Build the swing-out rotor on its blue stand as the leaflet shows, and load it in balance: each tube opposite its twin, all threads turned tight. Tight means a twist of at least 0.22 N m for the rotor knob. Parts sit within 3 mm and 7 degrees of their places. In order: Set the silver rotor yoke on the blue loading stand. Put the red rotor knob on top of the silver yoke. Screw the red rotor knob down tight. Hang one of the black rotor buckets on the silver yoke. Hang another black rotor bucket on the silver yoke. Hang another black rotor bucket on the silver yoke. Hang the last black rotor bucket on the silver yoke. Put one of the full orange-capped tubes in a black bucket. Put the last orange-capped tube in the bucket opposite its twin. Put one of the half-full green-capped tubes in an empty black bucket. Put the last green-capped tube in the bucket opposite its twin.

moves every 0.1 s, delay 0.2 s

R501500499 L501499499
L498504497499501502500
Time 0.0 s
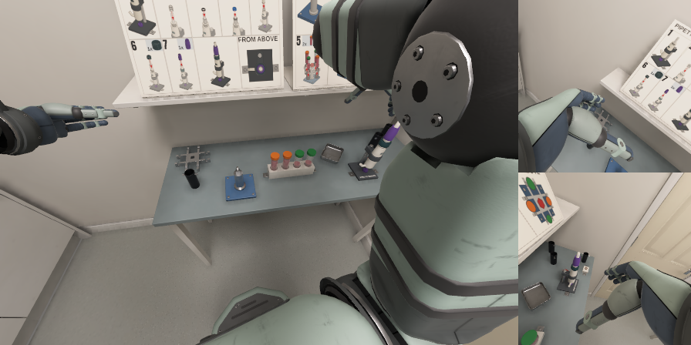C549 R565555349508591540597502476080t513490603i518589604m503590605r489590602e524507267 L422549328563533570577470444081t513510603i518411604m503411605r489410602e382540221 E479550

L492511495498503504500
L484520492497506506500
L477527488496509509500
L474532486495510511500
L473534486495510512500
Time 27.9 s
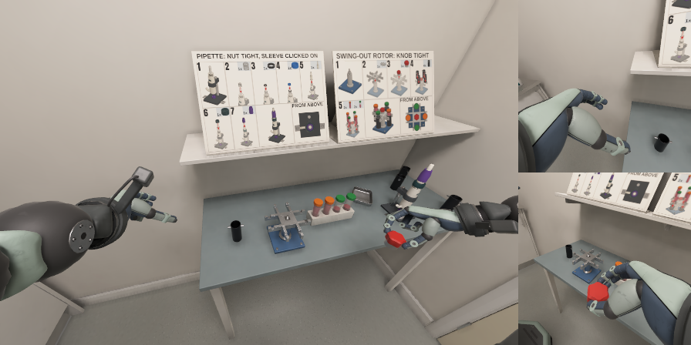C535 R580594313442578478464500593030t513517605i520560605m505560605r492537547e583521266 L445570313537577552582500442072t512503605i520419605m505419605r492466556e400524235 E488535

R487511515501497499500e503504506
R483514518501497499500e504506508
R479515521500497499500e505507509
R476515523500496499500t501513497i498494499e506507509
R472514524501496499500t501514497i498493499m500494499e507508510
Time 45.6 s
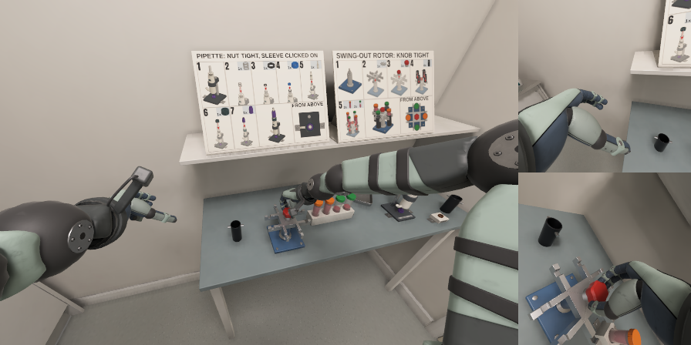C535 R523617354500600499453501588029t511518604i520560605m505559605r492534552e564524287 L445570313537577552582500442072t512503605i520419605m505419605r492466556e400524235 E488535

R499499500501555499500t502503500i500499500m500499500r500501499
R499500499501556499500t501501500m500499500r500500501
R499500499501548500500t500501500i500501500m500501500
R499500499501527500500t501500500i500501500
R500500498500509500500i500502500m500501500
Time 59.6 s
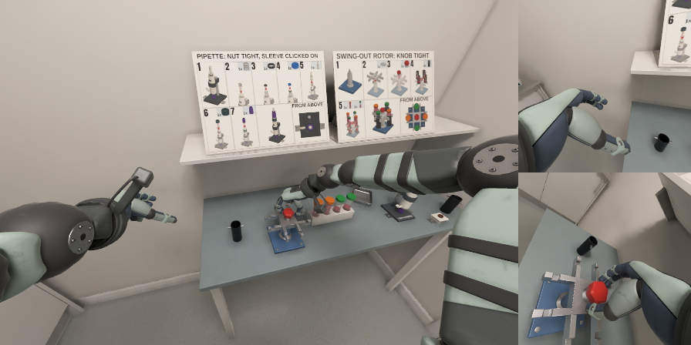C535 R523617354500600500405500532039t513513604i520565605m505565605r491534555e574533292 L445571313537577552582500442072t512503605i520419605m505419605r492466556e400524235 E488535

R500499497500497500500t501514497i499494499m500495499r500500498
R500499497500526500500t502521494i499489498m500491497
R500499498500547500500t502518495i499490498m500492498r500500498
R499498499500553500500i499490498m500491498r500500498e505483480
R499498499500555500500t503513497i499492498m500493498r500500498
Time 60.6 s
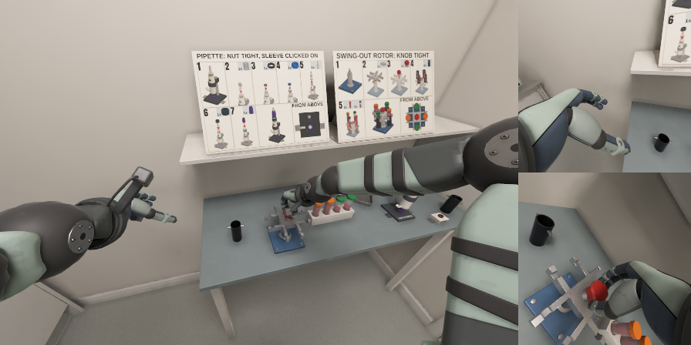C535 R523617354500600499463501593029t512518604i520561605m505560605r491534551e565525288 L445570313537577552582500442072t512503605i520419605m505419605r492466556e400524235 E488535

R499499499500554499500t502503500m499500500r500500501
R499499500500555499500t501501500i500499500m500499500r500499501
R499499499501542499500t501500500i500501500m500499500
R500499499501501500500t501500500m500501500
R501500499500463500500i500502500
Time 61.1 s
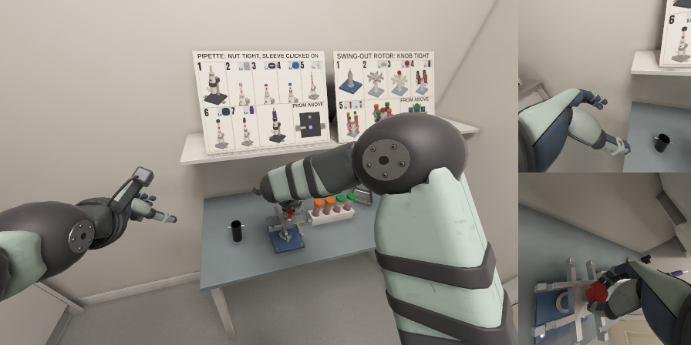C535 R524617354500600500567500574032t511516605i520561605m505561605r491534550e535526290 L445571313537577552582500442072t512503605i520419605m505419605r492466556e400524235 E488535

R503499498500448500500t500499500i500502500m500501500
R503499499500446501500t499496500i500504500m500504500e559494497
R501499500500447501500t499495500i500504500m500505500r500500502
R500500501500446500500t500496500r500500504
R500500500500446500500r500500504
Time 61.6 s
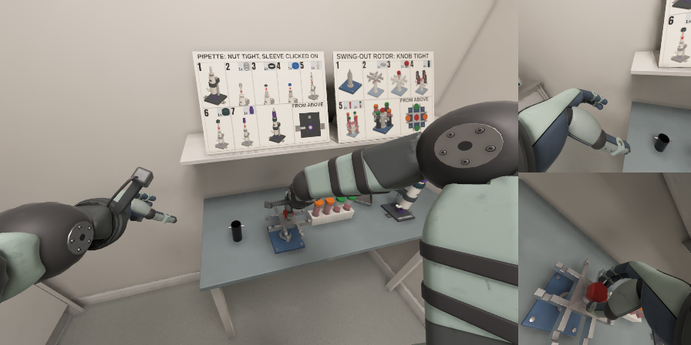C535 R523617355500600500500500600038t512514605i520565605m505564605r491534550e551523288 L445570313537577552582500442072t512503605i520419605m505419605r492466556e400524235 E488535

R501499499500445500500t501501500i500499500m500499500r500500503
R501499498501445500500t500502500
R500499498501446501500t500503500i500498500m501498500r500500501
R500500498500446500500t500505500i500495500m501495500
R500500498500454500500t500505500
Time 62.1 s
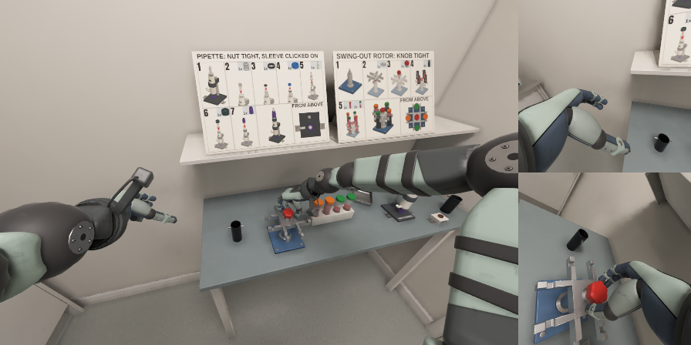C535 R523617354500600500414500550040t512512605i520565605m505566605r491534555e573530290 L445571313537577552582500442072t512503605i520419605m505419605r492466556e400524235 E488535

R500500498500473500500t500507499
R500499498500497500500t501515497i499493499m499494498r500500498
R500499498500526500500t500499500i500499500m499500500r500500499
R500499498500547500500t500499500i500498500m500499500r500500501e511485480
R500499499500554500500t501499500
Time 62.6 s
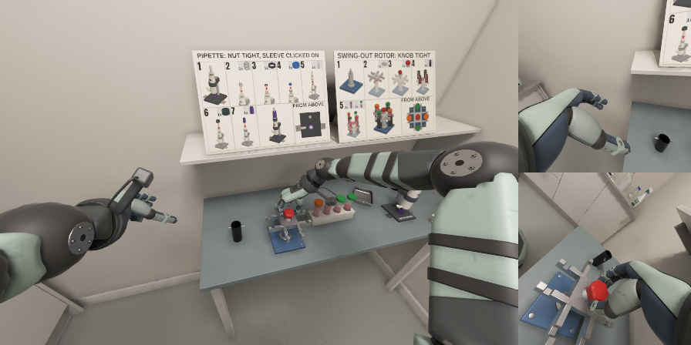C535 R523618354500600500400500507029t512519604i520562605m505561605r491534554e572537297 L445571312537577552582500442072t512503605i520419605m505419605r492466556e400524234 E488535

R499499500500554500500
R500499500500554499500m500498500
R500499500500554500500t501501500i499498499
R499499500500555500500t501502500
R499499499500555500500
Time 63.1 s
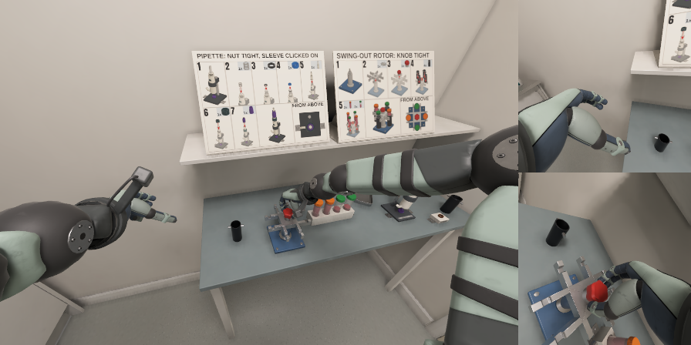C535 R523617354500600500454501589032t512516604i520561606m505561605r491534556e570527288 L445570313537577552582500442072t512503605i520419605m505419605r492466556e400524235 E488535

R499500499501554500500t502503500
R499500499500555499500t502500500i500502500m500504500
R499500499500555500500t503496500i500506501m500508500
R499500498500548500500i500507501
R500500498500527500500t501496500m500503500
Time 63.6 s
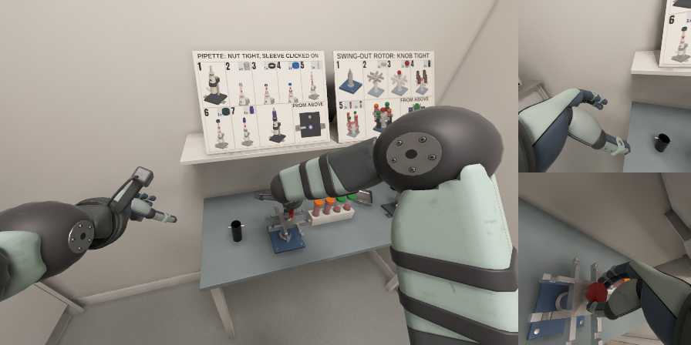C535 R524617355500600500553500585034t513515605i520562605m505563606r491534556e540524289 L445570313537577552582500442072t512503605i520419605m505419605r492466556e400524235 E488535

Rt499498500i500501500
R502499498500501500500
hold
hold
R501500501500476500500
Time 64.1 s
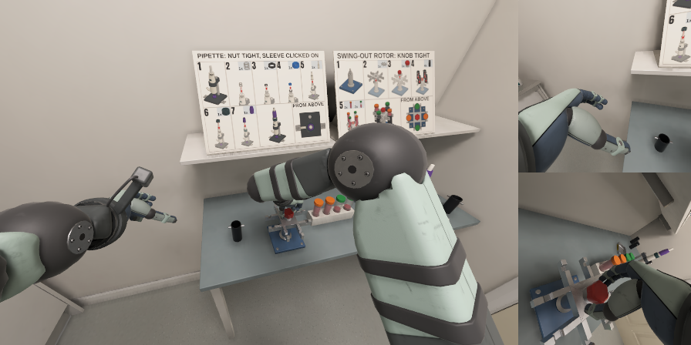C535 R523617354500600500579500561043t513511605i520567606m505567606r491534556e529529291 L445570312537577552582500442072t512503605i520419605m505419605r492466556e400524235 E488535

R502499501500453500500e541482492
R503498498500447501500
R502499499500446501500
R501500500500446501500
R500500500500446500500
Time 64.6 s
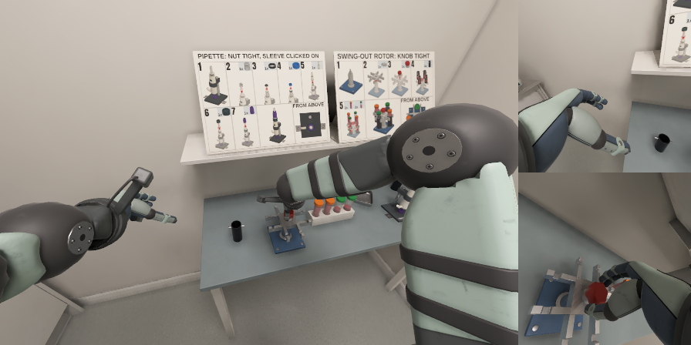C535 R524617354500600500524500597043t513511605i520567606m505567606r491534556e544523289 L445571313537577552582500442072t512503605i520419605m505419605r492466556e400524235 E488535

R500500500500446500500
R501499499500446500500t499502500i500498500m500498500
R501499499500445500500t500506499i500497499m500497499r500500499
R500500499500445500500t500502500i500498500m500498500r501500500
R500501498500446500500t500503500i500496500m500496500
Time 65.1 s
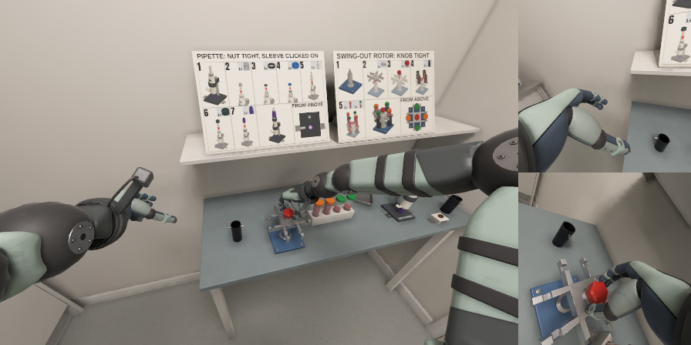C535 R523617354500600500437500577042t513511605i520567606m505567606r491534556e571528289 L445571313537577552582500442072t512503605i520419605m505419605r492466556e400524235 E488535

R500500498500452501500t500503500i500498500m500498500
R500499498500469500500t501515497i499493499m500493498r500500498
R500499498500491500500t502525493i499487497m499489496
R500499498500521500500t502524492i499486497m499489496r499500497
R500498498500544500500t501519495i499489498m500492498e512486481
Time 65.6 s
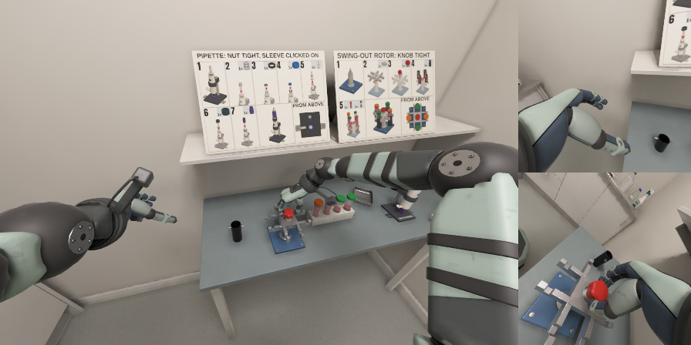C535 R523618354500600500400500499029t513520604i519562605m505561605r492534554e572538297 L445571312537577552582500442072t512503605i520419605m505419605r492466556e400524234 E488535

R499498498500553500500t502518495i499489498m500492498r500500498
R499498499500554500500t503514496i499491498m500493498r500500498
R499498500500554499500t503510498i499493499m500495499r500500498
R499498500500555499500t503507499i499495499m500497500r500500498
R499498500501554500500t502505499i499497499m500499500r500501498
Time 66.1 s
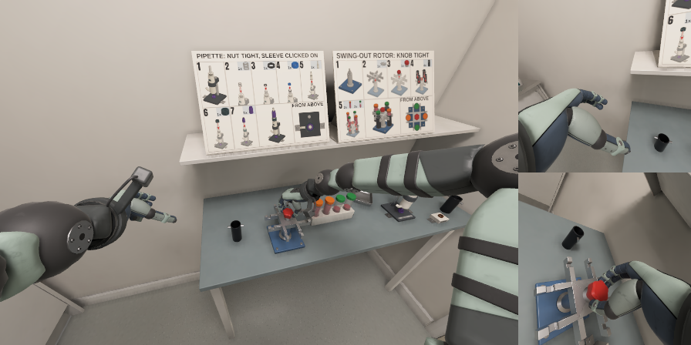C535 R523618354500600499434500575028t512520604i520561605m505561605r492534551e574530290 L445570313537577552582500442072t512503605i520419605m505419605r492466556e400524235 E488535

R500499500501554500500t502504500i500498500
R500499499500555500500t502503500i500499500m500501500
R500499499500554500500t501502500i500499500r500500501
R500500499500555499500t501501500m500501500
R499500499500547499500t500501500i500501500r500499500
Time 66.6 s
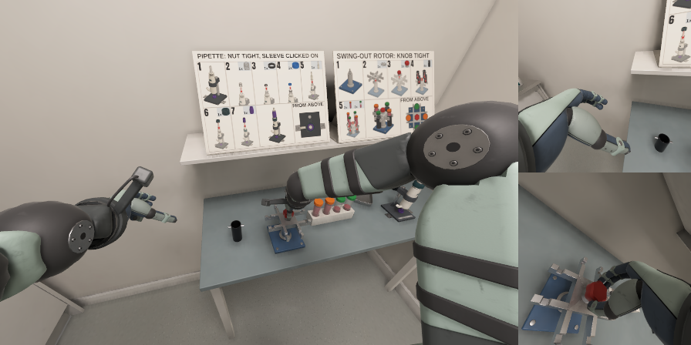C535 R524617354500600500521500598031t512517605i520561605m505560605r491535549e548523288 L445570313537577552582500442072t512503605i520419605m505419605r492466556e400524235 E488535

R499500499500509500500t501501500
R501500500499468501500t501500500i500502500m500501500r500500499
R503499499500450501500m500501500e549487494
R503499498500445501500t500497499i500503500m500503500
R501500499500446500500t500495499i500504500m500505500r500500502
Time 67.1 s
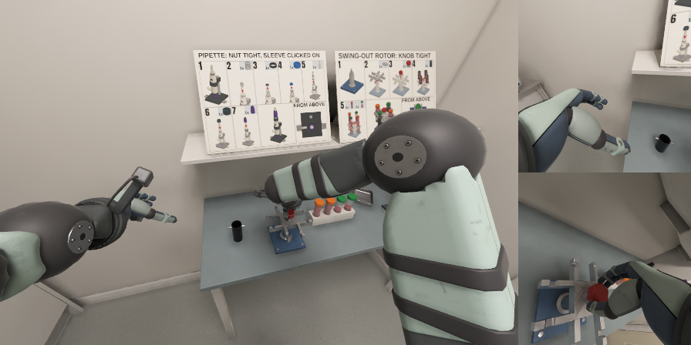C535 R524617354500600500544500590034t513515605i520563605m505562605r491534549e538525289 L445571312537577552582500442072t512503605i520419605m505419605r492466556e401524235 E488535

R500500501500446500500t500496500r500499504
R499500501500446500500r500499505
R500500499500445501500t500501500i500499500m500499500r500500504
R501500498500445501500t500502500
R501499499500445500500t500502500r500500502
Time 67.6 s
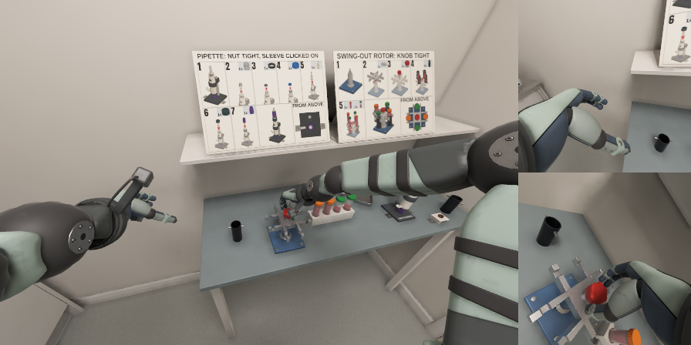C535 R523617354500600500446500584043t512511605i520566605m505567605r492533553e568526288 L445571313537577552582500442072t512503605i520419605m505419605r492466556e400524235 E488535

R500500499500446500500t500505500i500496500m500496500
R500500498500450500500t500508500i500492500m500493500
R500500498500469500500t500511500i500490500m500490500
R500500498500488500500t500504500i500500499m500498500
R501500497500498500500t500505499i499496499m500499499
